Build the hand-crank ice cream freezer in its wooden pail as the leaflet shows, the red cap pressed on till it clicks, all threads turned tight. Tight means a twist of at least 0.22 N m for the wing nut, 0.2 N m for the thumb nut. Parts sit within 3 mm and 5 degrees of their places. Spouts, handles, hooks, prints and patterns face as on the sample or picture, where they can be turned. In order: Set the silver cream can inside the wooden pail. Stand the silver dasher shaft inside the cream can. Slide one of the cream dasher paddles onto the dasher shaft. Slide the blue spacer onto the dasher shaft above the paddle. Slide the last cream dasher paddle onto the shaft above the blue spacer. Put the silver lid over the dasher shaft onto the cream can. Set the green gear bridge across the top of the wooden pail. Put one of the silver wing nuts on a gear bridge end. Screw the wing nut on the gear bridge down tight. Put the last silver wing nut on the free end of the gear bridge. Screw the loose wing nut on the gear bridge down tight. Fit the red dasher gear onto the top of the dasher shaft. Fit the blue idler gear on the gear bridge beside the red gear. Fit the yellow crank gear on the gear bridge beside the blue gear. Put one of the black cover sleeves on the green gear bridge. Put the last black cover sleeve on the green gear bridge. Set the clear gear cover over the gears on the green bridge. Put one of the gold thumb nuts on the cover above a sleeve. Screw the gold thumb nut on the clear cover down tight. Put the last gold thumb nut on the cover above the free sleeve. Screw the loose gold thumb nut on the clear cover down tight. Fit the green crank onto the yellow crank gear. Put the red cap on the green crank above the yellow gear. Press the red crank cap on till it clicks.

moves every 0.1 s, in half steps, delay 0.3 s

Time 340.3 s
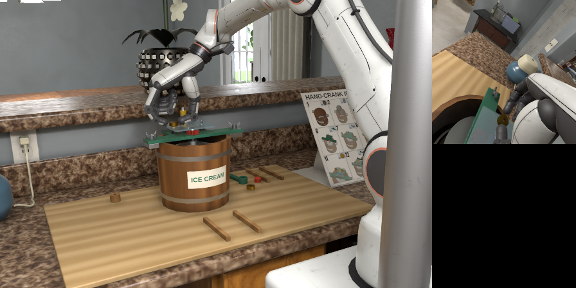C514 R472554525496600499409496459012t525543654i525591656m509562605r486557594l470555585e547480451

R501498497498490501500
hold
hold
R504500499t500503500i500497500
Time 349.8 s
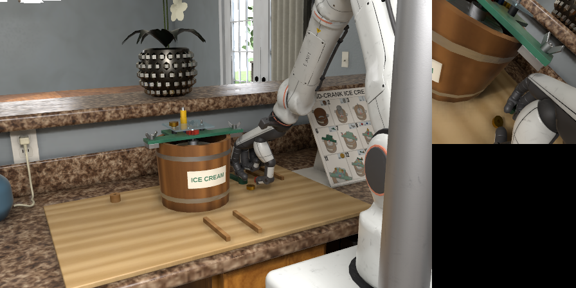C514 R525601539500600500431500572019t524538654i524594656m509562605r486557594l470555584e565469441

R502510499
R501510497
R501510497
R501508497
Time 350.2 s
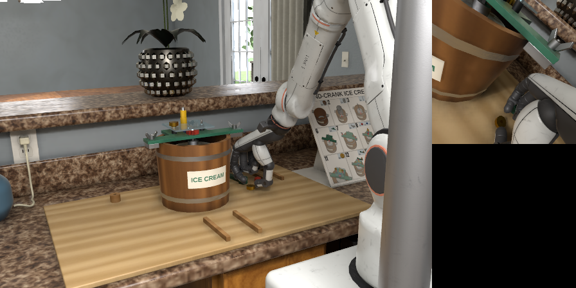C514 R524603539500600500431500572019t524538654i524594656m509562605r486557594l470555584e565470443

R501508497
R501508497
R501512497
R501496497i499501501
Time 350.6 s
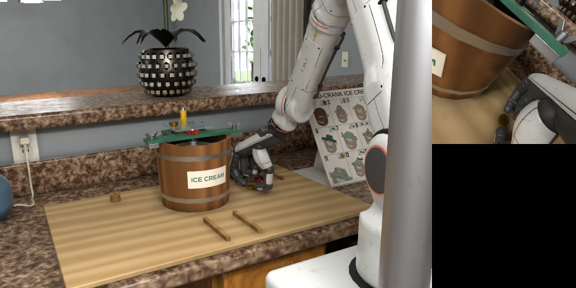C514 R524605539500600500431500572019t524538654i524594656m509562605r486557594l470555584e565471444

Rt500500501i499502502
hold
hold
hold
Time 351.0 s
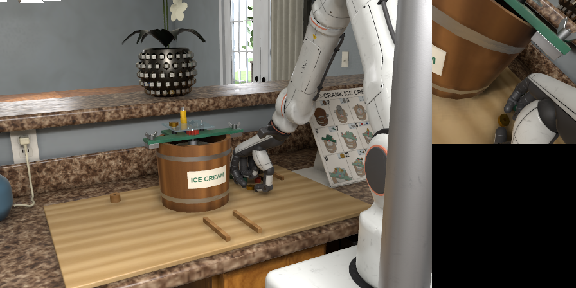C514 R524605539500600500431500572019t524538654i524595656m509562605r486557594l470555584e565471444

hold
Rt500506500i501495500
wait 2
Ri500495500
Ri500495500
Rt500501500i500495500
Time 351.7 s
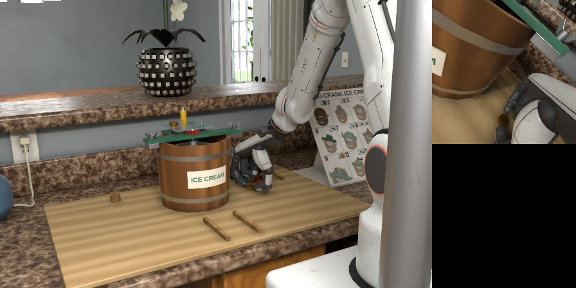C514 R524605539500600500431500572012t524543655i525591656m509562605r486557594l470555584e565471444

R501500497t500499499i500499499
Rt500502498i500497498m500500498r500500498l500501498
Rt501505497i501495497m500499495r500500496l501500496
R502500499t501506498r500500496l501501496
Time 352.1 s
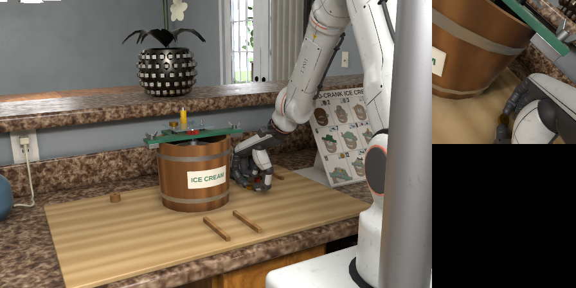C514 R524605539500600500431500572010t524544655i525587657m509562605r486557594l470555584e565471444

R502500499t501507498i501494498m500500495r500500496l501501496
R501500497m500500495r500500496l501501496
R501502497r500500496
Ri501494498m500500496r500501496l500501497
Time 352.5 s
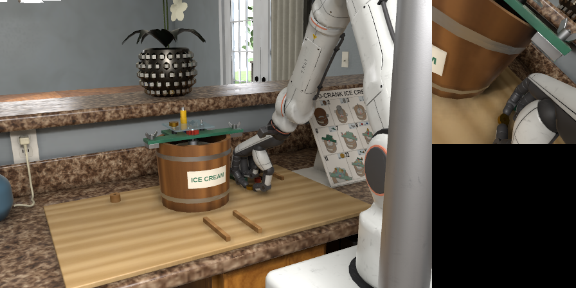C514 R524606539500600500431500572008t525545653i525586655m509561600r486557589l470556580e565471444

Rm500500496r499501496l500501497
hold
Rm500501496r499501496l500501497
hold
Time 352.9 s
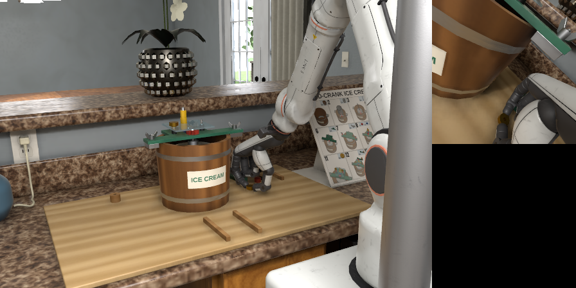C514 R524606539500600500431500573007t525545654i525586655m509561594r486557584l470558576e565471444

hold
R501488497m500502498r500502499l500501499
R502476499
R502454506495502498500
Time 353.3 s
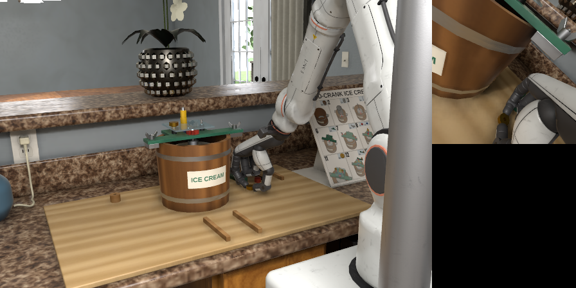C514 R524606539500600500431500573008t525545654i525586655m509562590r486558581l469559573e565471444

R502436512490504497500r499502499
R503430520483508496500
R506434526479510495500
R503432531478512493500
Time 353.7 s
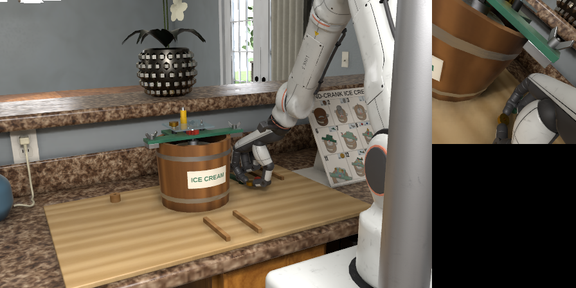C514 R525597541501600497432503573009t525545654i525586656m509564589r486560580l469560572e565469441

R496420534477514492500
R484406536477516492500
R472402534480518493500
R460404524484520493500
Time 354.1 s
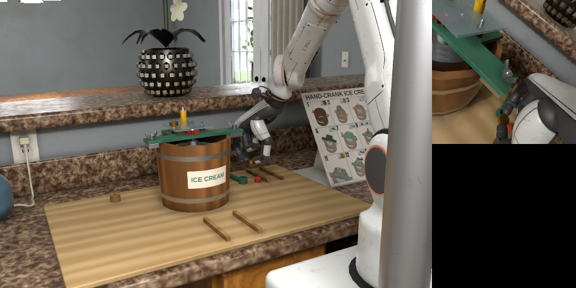C514 R525581547504598480440518578009t525545654i525586656m509564589r485561580l469560572e564470444

R446412506496524495500
R437420486506528498500
R433434464515528499500
R434450450521528498500
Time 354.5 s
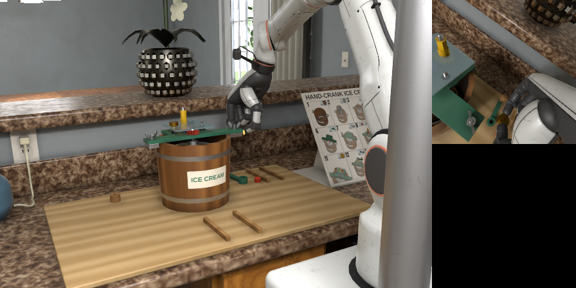C514 R516561552504595470454529584009t525545654i525586656m509564589r485561580l469560572e560473446

R437464443525526499500
R441470441527524498500
R446478444525520497500
R455488451521516498500
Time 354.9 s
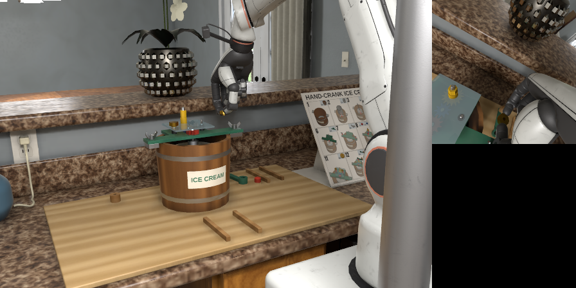C514 R503550545500598481472518594009t525545654i525586656m509564589r485561580l469560572e558465430

R471504468515512499500
R488516485
R498514494
Rt500506499i501494498
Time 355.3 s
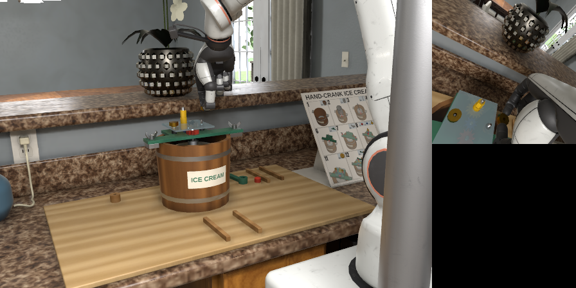C514 R492547534500600500487500599009t525545654i525586656m509564589r485561580l469560572e559461418

Rt500505499i501495499
Rt500503500i501497500m500500501
R502500499501500502500i500497499m500500502r500500501l501499501
R504504499503496503500m500499503l501499502
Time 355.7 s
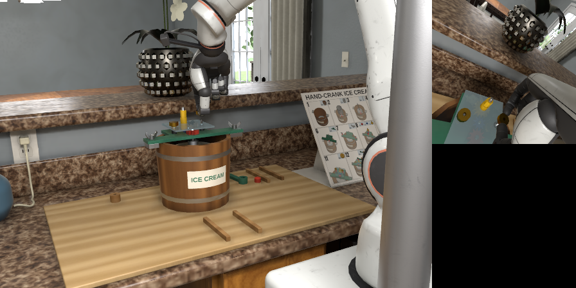C514 R491549534500600500487500599009t525545654i525586656m509564589r485561580l469560572e558461419

R506506500503494503500r500499502
R506508500506494504500
R504510499506494504500
R504508499t500504498i501496498
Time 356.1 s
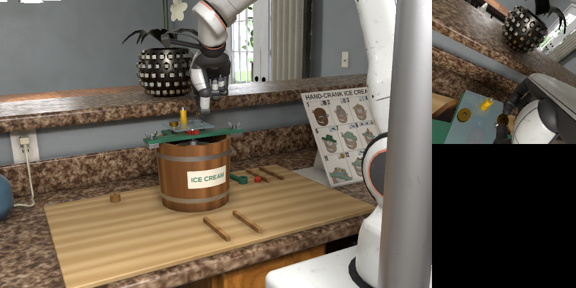C514 R491550534499600501485499599009t525544655i525586657m509563591r485561581l469559573e559461418

R504508499t500503498
R504510499
R502510499t500503499
R502506499i500497499m500500501
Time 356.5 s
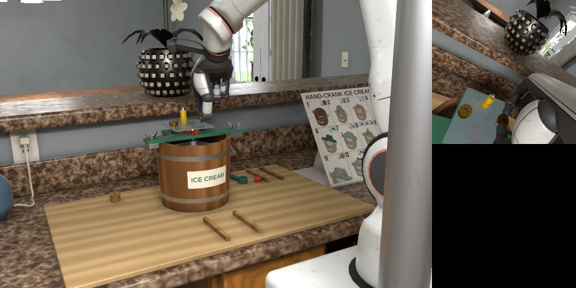C514 R492553534497600504482496598009t525544654i525586657m509563592r485560582l469559574e560460417

hold
R502498499t500504499i500497499
Rm500500499r500501499
Rm500500498l500500499
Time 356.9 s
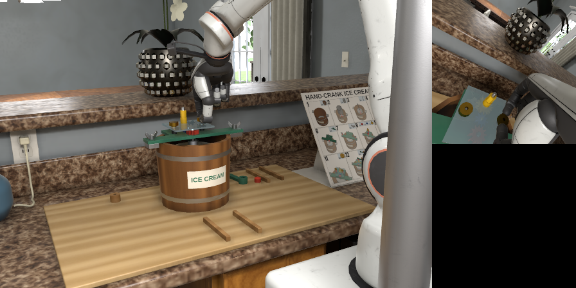C514 R492554534497600504482496598009t524544654i525586656m509563592r485560582l469559574e560461418

Rt501504499
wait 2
Rt500502499i500498499
Rt499500500i500499500
Rt500499500i500501500
Rt500498500i500502500
Rt500498500i500503500
hold
Rt500499500
Rt500501500i499502500m500499505r500498503l501498503
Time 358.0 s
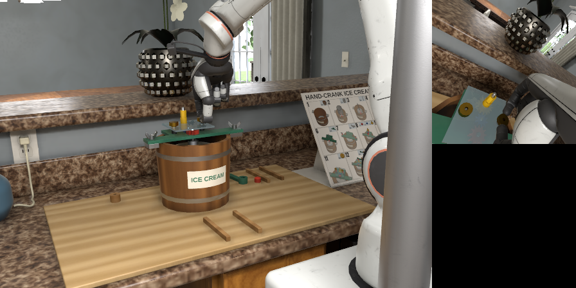C514 R492554534497600504482496598011t524542654i525587656m509563591r486561581l469559573e560461418

Rm500500508r500497505l501498505
R503496497m500499510r500499504
Rm500500508r500497505
Rm500499504r500498504l501500502
